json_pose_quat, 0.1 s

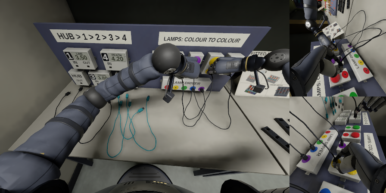R 588 -369 1022, 74 -5 -68, 6 100 0, 3, tips 18 34 124, 16 59 126, 7 46 63, -10 43 56, -22 42 51. L 491 -168 1070, 74 -6 -67, 7 100 0, 4, tips 17 -32 124, 17 -58 126, 7 -45 63, -10 -43 56, -22 -42 51. Base. Head 0 48. Camera 127 1 1331, 67 0 -74, 0 -100 0
{"right": {"position": [0.588, -0.369, 1.022], "rotation": [0.402, 0.028, 0.915, -0.013], "gripper": 0.003, "thumb": [0.018, 0.034, 0.124], "index": [0.016, 0.059, 0.126], "middle": [0.007, 0.046, 0.063], "ring": [-0.010, 0.043, 0.056], "little": [-0.022, 0.042, 0.051]}, "left": {"position": [0.491, -0.168, 1.070], "rotation": [0.406, 0.033, 0.913, -0.017], "gripper": 0.004, "thumb": [0.017, -0.032, 0.124], "index": [0.017, -0.058, 0.126], "middle": [0.007, -0.045, 0.063], "ring": [-0.010, -0.043, 0.056], "little": [-0.022, -0.042, 0.051]}, "base": [0.000, 0.000, 0.000], "head": [0.001, 0.838]}

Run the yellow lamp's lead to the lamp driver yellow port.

{"right": {"position": [0.584, -0.369, 1.022], "rotation": [0.405, 0.033, 0.914, -0.016], "gripper": 0.000, "thumb": [0.020, 0.069, 0.106], "index": [0.024, 0.023, 0.106], "middle": [0.007, 0.045, 0.063], "ring": [-0.011, 0.043, 0.056], "little": [-0.022, 0.042, 0.052]}, "left": {"position": [0.492, -0.169, 1.069], "rotation": [0.405, 0.033, 0.914, -0.016], "gripper": 0.000, "thumb": [0.019, -0.048, 0.119], "index": [0.019, -0.042, 0.120], "middle": [0.007, -0.044, 0.063], "little": [-0.021, -0.041, 0.052]}}
